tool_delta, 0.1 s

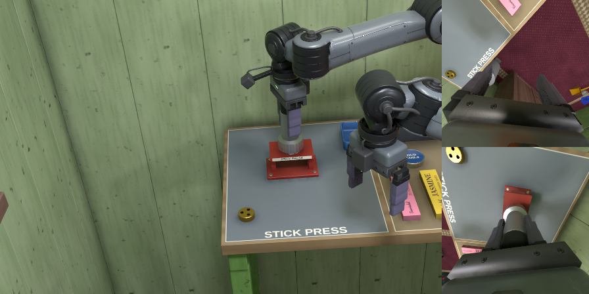R 75 793 1217, 0 100 0, -31 0 95, 40. L 207 757 910, 0 100 0, 55 0 -83, 94. Base. Camera 916, -6 57 82, 99 10 0

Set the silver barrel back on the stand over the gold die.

R500500503500500541515 L500500500 B500500500
